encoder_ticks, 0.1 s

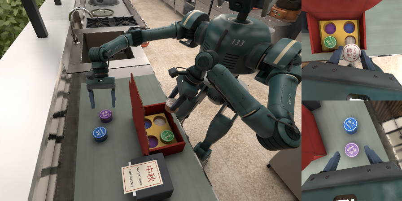R joints 78 37 -70 70 -89 70 -28, 630 -179 88, 28 44 -85, 83 -55 -1, 76. L joints 73 26 -61 118 -111 98 42, 425 27 144, 31 -26 -91, -64 -77 0, 55. Torso joints 343. Base. Camera 795 311 588, -48 -54 -69, -77 64 4
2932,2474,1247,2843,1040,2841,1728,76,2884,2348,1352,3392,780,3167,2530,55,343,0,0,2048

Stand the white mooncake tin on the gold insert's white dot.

2932,2474,1247,2843,1039,2841,1728,76,2876,2365,1355,3403,780,3164,2528,47,343,0,0,2048
